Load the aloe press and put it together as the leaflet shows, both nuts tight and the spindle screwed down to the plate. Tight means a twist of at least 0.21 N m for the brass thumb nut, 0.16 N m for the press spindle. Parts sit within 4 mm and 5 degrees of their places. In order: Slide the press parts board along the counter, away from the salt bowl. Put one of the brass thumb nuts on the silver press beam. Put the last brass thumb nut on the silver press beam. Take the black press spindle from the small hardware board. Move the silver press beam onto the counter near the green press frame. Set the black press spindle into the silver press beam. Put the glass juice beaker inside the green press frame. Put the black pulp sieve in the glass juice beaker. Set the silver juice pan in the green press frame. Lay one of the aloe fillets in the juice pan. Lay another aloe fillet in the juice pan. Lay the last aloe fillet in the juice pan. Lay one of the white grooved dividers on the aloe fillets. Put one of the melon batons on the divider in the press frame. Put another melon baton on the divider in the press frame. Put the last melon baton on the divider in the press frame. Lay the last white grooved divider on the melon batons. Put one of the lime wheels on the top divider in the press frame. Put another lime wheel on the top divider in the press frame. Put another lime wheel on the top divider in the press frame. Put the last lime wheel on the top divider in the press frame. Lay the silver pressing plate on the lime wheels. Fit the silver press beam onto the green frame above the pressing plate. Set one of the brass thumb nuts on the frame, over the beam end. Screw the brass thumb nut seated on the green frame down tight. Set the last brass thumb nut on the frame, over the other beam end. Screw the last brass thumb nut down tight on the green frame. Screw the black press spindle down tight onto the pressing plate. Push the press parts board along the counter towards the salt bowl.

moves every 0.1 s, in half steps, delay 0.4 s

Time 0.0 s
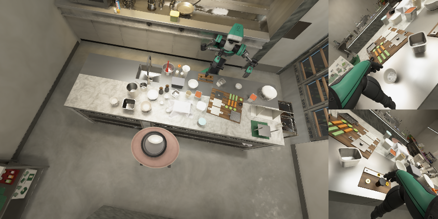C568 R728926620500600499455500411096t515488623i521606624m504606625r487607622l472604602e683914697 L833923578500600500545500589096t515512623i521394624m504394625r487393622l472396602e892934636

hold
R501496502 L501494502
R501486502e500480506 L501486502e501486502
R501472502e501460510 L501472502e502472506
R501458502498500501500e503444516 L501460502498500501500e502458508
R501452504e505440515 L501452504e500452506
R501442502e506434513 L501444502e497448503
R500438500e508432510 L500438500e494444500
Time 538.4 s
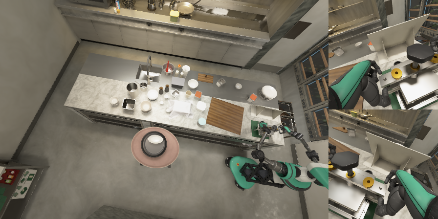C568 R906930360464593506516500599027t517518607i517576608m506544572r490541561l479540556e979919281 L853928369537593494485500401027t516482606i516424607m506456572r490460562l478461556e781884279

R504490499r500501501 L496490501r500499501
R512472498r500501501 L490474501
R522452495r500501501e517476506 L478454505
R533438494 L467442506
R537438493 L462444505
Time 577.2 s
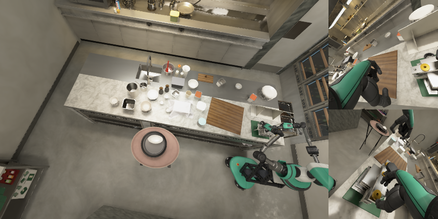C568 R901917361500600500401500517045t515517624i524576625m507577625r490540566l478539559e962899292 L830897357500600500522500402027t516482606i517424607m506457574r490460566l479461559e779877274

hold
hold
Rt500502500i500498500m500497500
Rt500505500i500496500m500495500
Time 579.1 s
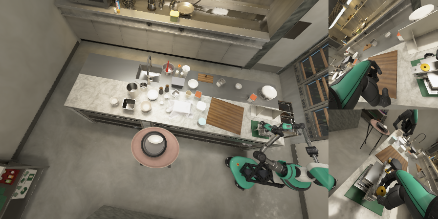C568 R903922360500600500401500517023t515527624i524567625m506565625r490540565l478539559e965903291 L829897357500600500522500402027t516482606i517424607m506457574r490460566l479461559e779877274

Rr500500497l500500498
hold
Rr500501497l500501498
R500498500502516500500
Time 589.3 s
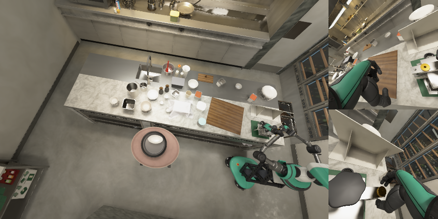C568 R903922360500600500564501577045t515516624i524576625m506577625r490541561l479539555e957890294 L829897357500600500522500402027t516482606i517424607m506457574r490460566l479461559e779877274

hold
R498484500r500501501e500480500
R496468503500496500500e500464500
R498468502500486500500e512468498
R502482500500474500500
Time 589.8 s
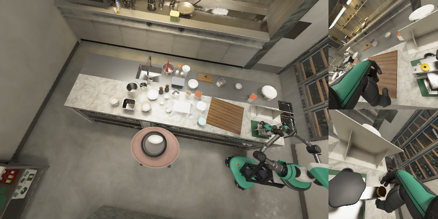C568 R903922360500600500564501577045t515517624i524576625m506577625r490540565l478539559e957890294 L829897357500600500522500402027t516482606i517424607m506457574r490460566l479461559e779877274

R504494499500466500500
R504496499500460500500
R502498500500458500500
R502498500500456502500
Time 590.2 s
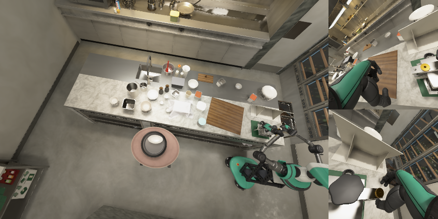C568 R902918360500600500559500581045t515517624i524576625m506577625r490540566l478539559e958885294 L829897357500600500522500402027t516482606i517424607m506457574r490460566l479461559e779877274

R502498500500458502500
R504498499500458500500
R502498500500458500500
R502500500500458500500
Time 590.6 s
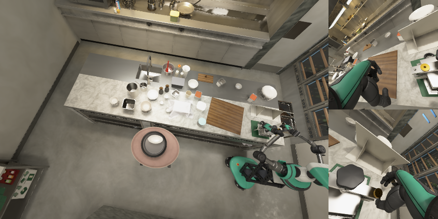C568 R903917360500600500535500594045t515517624i524576625m506577625r490540566l478539559e965886293 L830897357500600500522500402027t516482606i517424607m506457574r490460566l479461559e779877274

R502500500500464502500
R502498500500474502500
R502498500500486500500
hold
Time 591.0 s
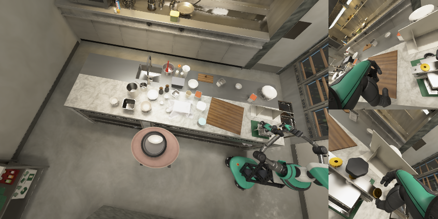C568 R903917360500600500506500600045t515517624i524576625m506577625r490540566l478539559e972888291 L829897357500600500522500402027t516482606i517424607m506457574r490460566l479461559e779877274

hold
hold
hold
R498510498
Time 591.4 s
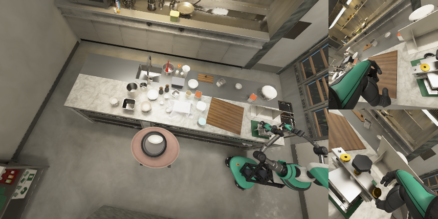C568 R904917360500600500490500599045t515517624i524576625m506577625r490540566l478539559e976889290 L830897357500600500522500402027t516482606i517424607m506457574r490460566l479461559e779877274

R496522499500502502500
R494528497
R494524497
R496514499
hold
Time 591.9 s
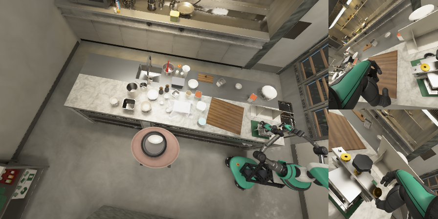C568 R904917360500600500490500600045t515517624i524576625m506577625r490540566l478539559e976890290 L829897357500600500522500402027t516482606i517424607m506457574r490460566l479461559e779877274

hold
Rt500502500i500497500m500497500
Rt500505500i500495500m500495500
Rm500495500
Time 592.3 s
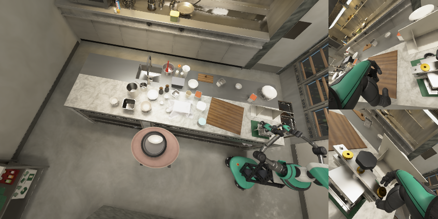C568 R902922360500600500491500600045t515517624i524576625m506577625r490540566l478539559e976892290 L829897357500600500522500402027t516482606i517424607m506457574r490460566l479461559e779877274

Rt500504500i500495500m500495500
Rt500503500i500495500m500495500
Rt500503500i500495500m500495500
Rt500503500i500495500m500495500
Rt500503500i500495500m500495500
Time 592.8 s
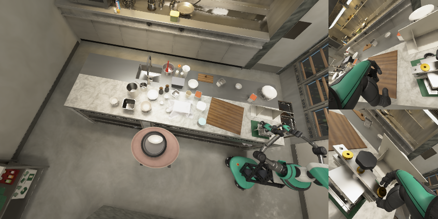C568 R902922360499600500491500600036t515520624i524572625m506572625r490540566l478539559e976892290 L830897357500600500522500402027t516482606i517424607m506457574r490460566l479461559e779877274

Rt500503500i500495500m500499500
Rt499500500i500499500m500499499
Rt500509498i499496499m500494498r500500499l501500499
Rt501518495i498492497m499490496r500500497l501500497
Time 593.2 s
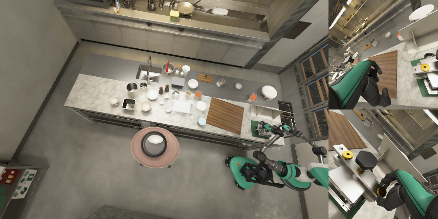C568 R902922360499600500491500600027t515524624i524566625m506566625r490540566l478539559e976892290 L829897357500600500522500402027t516482606i517424607m506457574r490460566l479461559e779877274

hold
Rt502517495i499491497m499490496r500500497l501500497
Rt501517496r500500497
Ri499492498l500500498
Rr500500497l500500498
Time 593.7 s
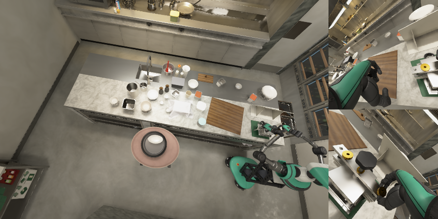C568 R902922360499600500491500600022t515526624i523563625m506565625r490540564l479539557e976892290 L829897357500600500522500402027t516482606i517424607m506457574r490460566l479461559e779877274

hold
R502500500500510500500r500501497l500501498
R500500500500526500500
R498500500500540500500
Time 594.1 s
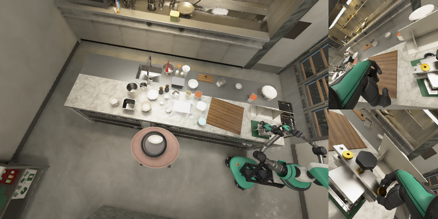C568 R902922360499600500491500600022t515527624i524562625m506565625r490540561l479540555e976892290 L829897357500600500522500402027t516482606i517424607m506457574r490460566l479461559e779877274

R498498500500546500500t502518495m500489496r500501498l500501499
R500498500500548500500t503520494i498491497m500488496
R502498502500546498500t505523493i498491497m500486495l500501499
R502498502500546498500t506524492m499484494r499501499
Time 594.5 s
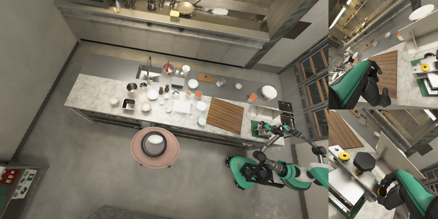C568 R902922360499600500502500600021t514527624i524562625m506565625r490541558l479541552e975892291 L829897357500600500522500402027t516482606i517424607m506457574r490460566l479461559e779877274

R504500499500548500500m499484493
R506500499500542500500t509524492
R508500499500530498500t503521493m499482493r500501500
R508500497500520498500
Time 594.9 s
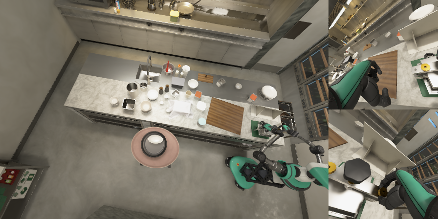C568 R901922361499600500533500594021t511527624i523560625m507566626r490542556l478542551e967891293 L829897357500600500522500402027t516482606i517424607m506457574r490460566l479461559e779877274

R509498495500516500500t496515495m498482492
R509498493498516500500e488488502
R509500493498516500500t495515495i500497499e490486501
R509500493498522500500e482478502
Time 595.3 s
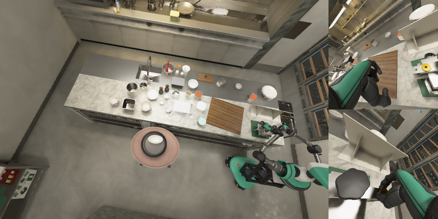C568 R901922361500600501555500584011t521534622i522556624m507565626r490543556l478542551e960890294 L829897357500600500522500402027t516482606i517424607m506457574r490460566l479461559e779877274

R509500493500534500500t495516494i500498499e472472502
R509500495500544500500e460464501
R509500495498548500500t494517494e453462498
R509498493498538500500t494519493i499497500m499480492e463470497
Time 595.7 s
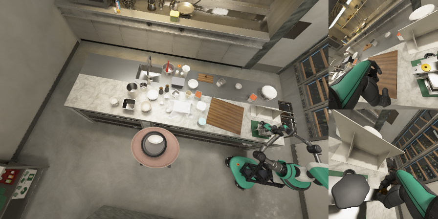C568 R901922362499600501564500577012t520533623i523555623m506565626r490543556l478542551e957888294 L829897357500600500522500402027t516482606i517424607m506457574r490460566l479461559e779877274

Re484488498
hold
R506498487498502500500
Rt494519493i501500500
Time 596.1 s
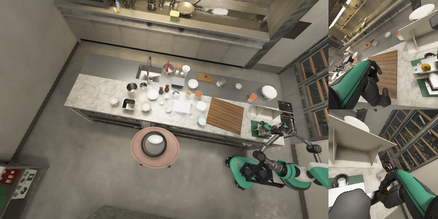C568 R902922362499600501583500556010t519534623i523554623m506565625r490543556l478542551e950882294 L829898357500600500522500402027t516482606i517424607m506457574r490460566l479461559e779877274

Rt493519493m500480491
R503496494500500500500
hold
Rt493517493i499496498m498482492
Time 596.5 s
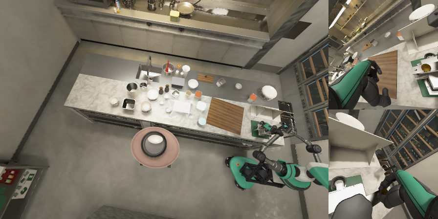C568 R902922362499600501586500552010t518533623i522553623m505564626r490543556l478542551e947881294 L829898358500600500522500402027t516482606i517424607m506457574r490460566l479461559e779877274

hold
hold
Rt495512496i500499500m500487495
Rt499503499i500501500m500497499
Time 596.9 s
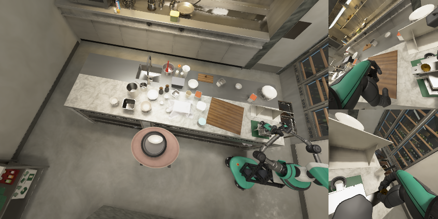C568 R902922363499600501586500551010t518533623i523553623m507564626r490543556l478542551e946880293 L829897357500600500522500402027t516482606i517424607m506457574r490460566l479461559e779877274

Rt500499500i500502501m500501500
Rt500499500i500503501m500501500
Rt499498500i500503501m500501500
Rt499498500i500503500m500502499
Rt498493500i501512501m499506499r500499502l500499501
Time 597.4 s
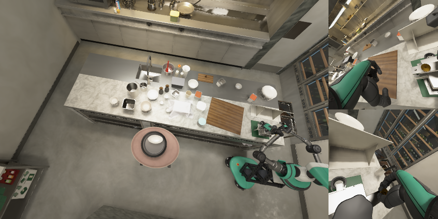C568 R902922363500600501586500551010t518532623i523550622m507565626r490543556l478542551e946880293 L829897357500600500522500402027t516482606i517424607m506457574r490460566l479461559e779877274

Rt496486500i501518501m499510498r500500504l500500503
Rt496483500i501523501m500509499r500499503l500499503
Rt498492500i500514501m500505500r500497504l501498506
Rt500499500i500505501m500501500r500498504
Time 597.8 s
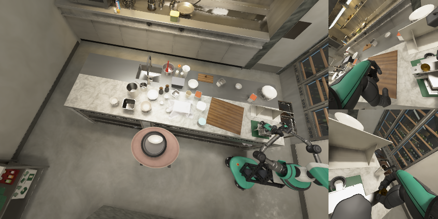C568 R902922362500600501586500551016t519530624i523554623m507567627r490543556l478542551e946880293 L829897357500600500522500402027t516482606i517424607m506457574r490460566l479461559e779877274

Rr500498504l500500503
Rr500500502l500500502
Rr500500502
hold
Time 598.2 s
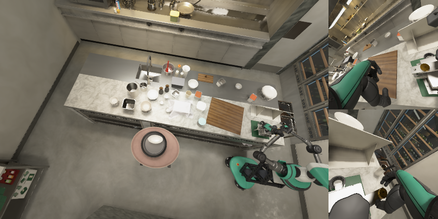C568 R902921362499600501586500551048t515514624i524577625m506577625r490541560l478540555e946880293 L830897357500600500522500402027t516482606i517424607m506457574r490460566l479461559e779877274

Rr500500502
hold
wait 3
R498500500
R498500500498500500500
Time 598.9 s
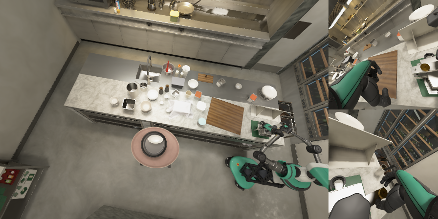C568 R902922362499600501586500551046t515516624i524577625m506577625r490540566l478539559e946880294 L829897357500600500522500402027t516482606i517424607m506457574r490460566l479461559e779877274

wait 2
R503484496e504484499 Le500500500
R505470493500498500500e508468497
R505472493500484500500
R503488496500470500500
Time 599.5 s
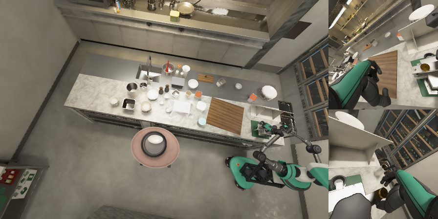C568 R902922362499600500586501551046t515516624i524577625m506577625r490540566l478539559e946881293 L829897357500600500522500402027t516482606i517424607m506457574r490460566l479461559e779877274

R504496497500462500500
R504498499500458500500
R504500497500456500500
R504500497500456500500
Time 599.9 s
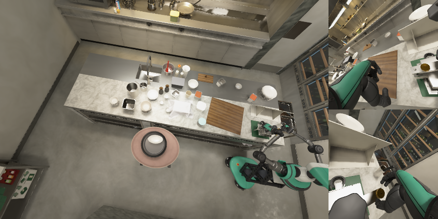C568 R902918361499600500584500555046t515516624i524577625m506577625r490540566l478539559e948876293 L829897357500600500522500402027t516482606i517424607m506457574r490460566l479461559e779877274

R503500496500458500500
R502498498500458500500e543494492
R502498498500458500500
R504498497500456500500e542512494
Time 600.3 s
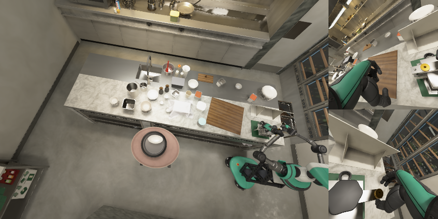C568 R903917361500600500565500576046t515516624i524577625m506577625r490540566l478539559e958876293 L830897357500600500522500402027t516482606i517424607m506457574r490460566l479461559e779877274

R504500497500456500500
R504498497500458502500
R504500497500458500500
R504498497500458500500
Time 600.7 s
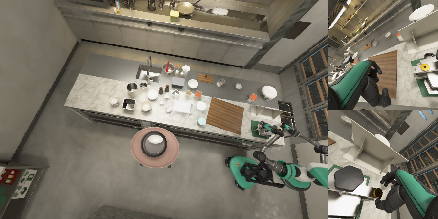C568 R903917360500600500543500590046t515516624i524577625m506577625r490540566l478539559e966876292 L829897357500600500522500402027t516482606i517424607m506457574r490460566l479461559e779877274

R502500498498464500500
R502500498498474502500
R502498500500486502500
hold
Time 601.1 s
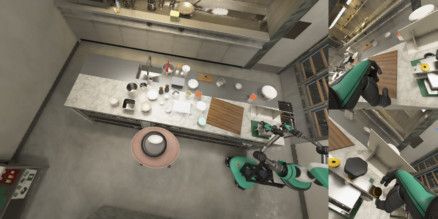C568 R904917360500600501511499599046t515516624i524577625m506577625r490540566l478539559e974879290 L830897357500600500522500402027t516482606i517424607m506457574r490460566l479461559e779877274

hold
hold
hold
R496512501
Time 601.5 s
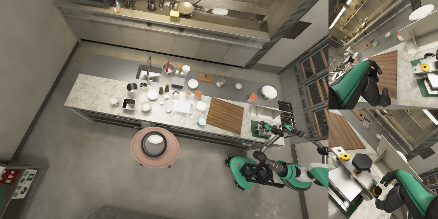C568 R904917359500600500491500600046t515516624i524577625m506577625r490540566l478539559e979881289 L830897357500600500522500402027t516482606i517424607m506457574r490460566l479461559e779877274

R492522501
R490526499
R492522501500500498500
hold
R498504500
hold
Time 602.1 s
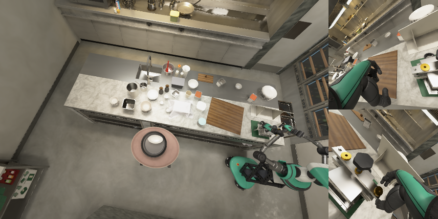C568 R904918360500600500491500600046t515516624i524577625m506577625r490540566l478539559e978882289 L830897357500600500522500402027t516482606i517424607m506457574r490460566l479461559e779877274

Rt500504500i500495500m500496500
hold
Rt499504500i500495500m500496500
Rt499503500i500495500m500496500
Rt500503500i500495500m500496500
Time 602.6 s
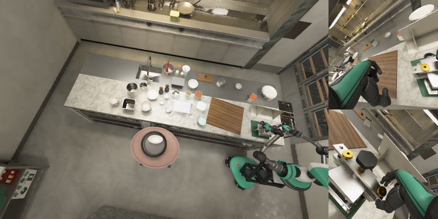C568 R902922360501600500491500600046t515516624i524577625m506577625r490540566l478539559e977883289 L829897357500600500522500402027t516482606i517424607m506457574r490460566l479461559e779877274

Rt500503500i500495500m500496500
Rt500503500i500495500m500496500
Rt500503501i499500500m500496501
Rt500503500m500496500
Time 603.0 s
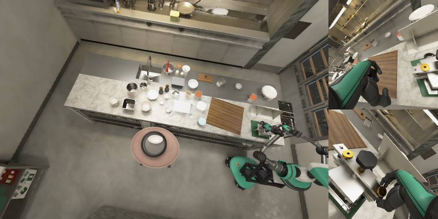C568 R902922360501600500491500600035t515521624i524570625m506572625r490540566l478539559e977883289 L829897357500600500522500402027t516482606i517424607m506457574r490460566l479461559e779877274

Rt500504500m500495500
Rt500505500m500499500
Rt500507499i500496499m500496498r500501499
Rt502520494i499489497m500489495r500501498l501500498
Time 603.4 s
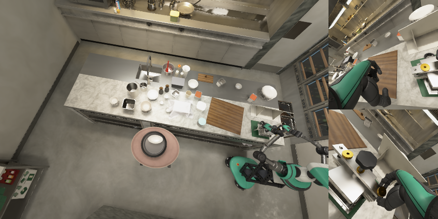C568 R903922360501600500491500600028t515524624i524567626m506567625r490540566l478539559e977883289 L829897357500600500522500402027t516482606i517424607m506457574r490460566l479461559e779877274

Rt503532487i498483495m499482492r500500497
Rr500500497l501501497
Rt502523492i499490497m499486495r500500497
Rt503526490i499488496m500485494r500500497l501500498
Rt504530488i498486496m500483493r500500497l500500498
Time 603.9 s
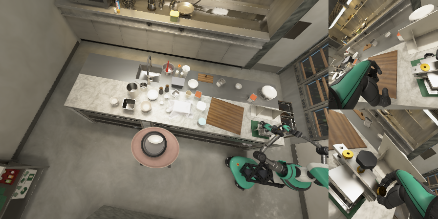C568 R903922360501600500491500600024t515527625i523566625m506566626r490540566l478539559e977883289 L830897357500600500522500402027t516482606i517424607m506457574r490460566l479461559e779877274

Rt505533486i498485495m500482492l500500498
R500500500500502500500t504531487i498486495r500501497l500500498
R500500500500516500500t505533486i498485495l500501498
R498500500500532500500r500501498l500501498e477484507
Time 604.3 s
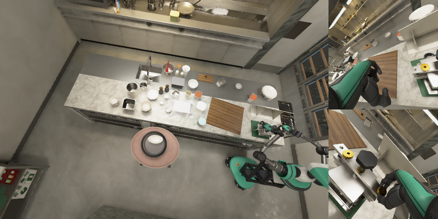C568 R903922360501600500491500600021t515528624i524564625m506565625r490540562l479540556e977883289 L829897357500600500522500402027t516482606i517424607m506457574r490460566l479461559e779877274

R498500500500542500500r500501498l500501498
R500500500500544500500
R502500500500544500500t504529488i498489496m498482492r499501499
R504500501500544500500t506532486i497488495m498480491r499501499
